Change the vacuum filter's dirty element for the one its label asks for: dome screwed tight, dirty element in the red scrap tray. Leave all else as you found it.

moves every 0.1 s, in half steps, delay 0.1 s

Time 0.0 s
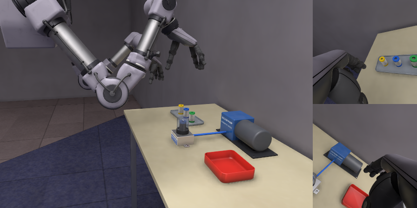C516 R523532486500600500597500526096t515488623i526605624m505606625r484606622l460602603e466547442 L499565590502600501453501412096t515512623i526395624m505394625r484394622l460398603e415560566

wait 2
Lr501511501l500502501
Lr504542494l505524507
Lr505563467l511553495
Lr504551447l512561467
Lr501523457l507539453
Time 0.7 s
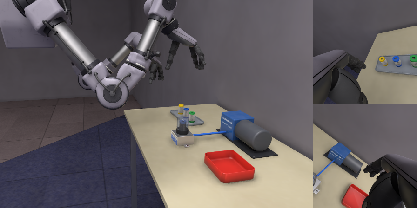C516 R523532486500600500597500526096t515488623i526605624m505606625r484606622l460602603e466547442 L499565590502600501453501412096t515512623i526395624m505394625r488437614l466424610e415560566

Lr500504479l502511465
Lr500501493l499498485
Lr500500495l500499494
R500494500 L500494500
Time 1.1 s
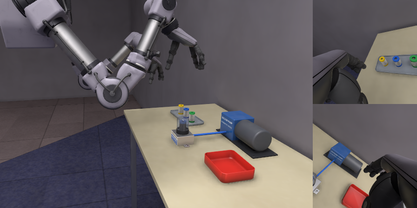C516 R523532486500600500597500526096t515488623i526605624m505606625r484606622l460602603e466547442 L499565590502600501453501412096t515512623i526395624m505394625r489460570l473462563e415560566

R500480500e502482501 L500480500e500482500
R500462500e500464500 L500464500r500500499e500464500
R502450501e500452500 L500452500e500452500
R500452500e502452501 L500452500e502454501
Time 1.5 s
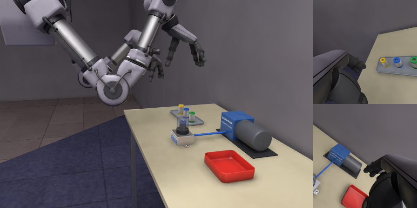C516 R523528486500600500597500526096t515488623i526605624m505606625r484606622l460602603e467543442 L499561590502600501453501412096t515512623i526395624m505394625r489460567l473462560e415556566

R500458500e500456500 L500456500e502456501
R500468500e494464498 L500468500e496462499
L500486500
hold
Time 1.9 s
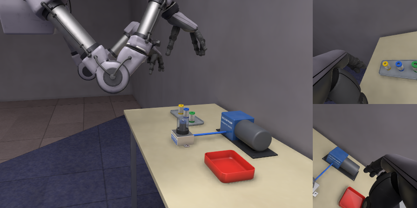C516 R523519486500600501597500526096t515488623i526605624m505606625r484606622l460602603e467534442 L499552590502600501453501412096t515512623i526395624m505394625r489460566l473462560e415548566

hold
hold
hold
B501499498
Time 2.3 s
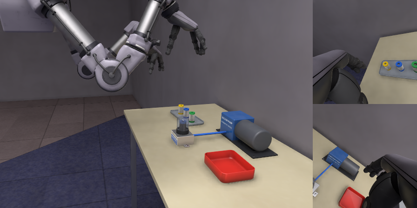C516 R523519486500600500597500526096t515488623i526605624m505606625r484606622l460602603e466534442 L499552590502600501453501412096t515512623i526395624m505394625r489460566l473462560e415547566

B503495490
B508488477
B513480462
B517473447
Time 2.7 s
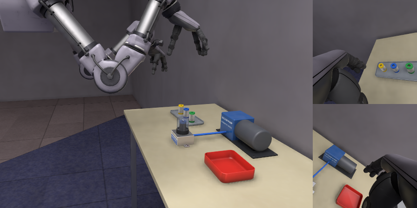C516 R525519478500600501598500522096t515488623i526605624m505606625r484606622l460602603e466534438 L505552584502600501449501414096t515512623i526395624m505394625r489460566l473462560e418547563

B519468437
B522463428
B524460423
B524460421
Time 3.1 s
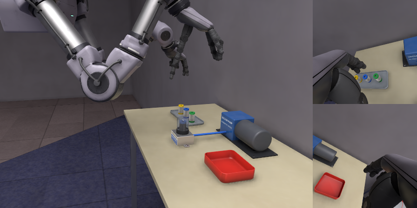C516 R529519442500600501600500503096t515488623i526605624m505606625r484606622l460602603e465534415 L529552549502600500434501425096t515512623i526395624m505394625r489460566l473462560e439547547

B523462425
B521464430
B519468439
B516474450
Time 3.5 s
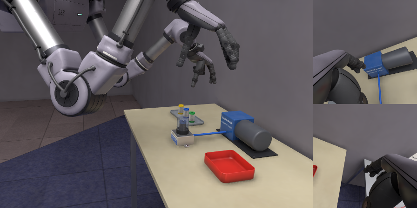C516 R527519400500600501598500483096t515488623i526605624m505606625r484606622l460602603e458534387 L549552506502600500420501440096t515512623i526395624m505394625r489460566l473462560e460547522

B512482464
B507490479
hold
hold
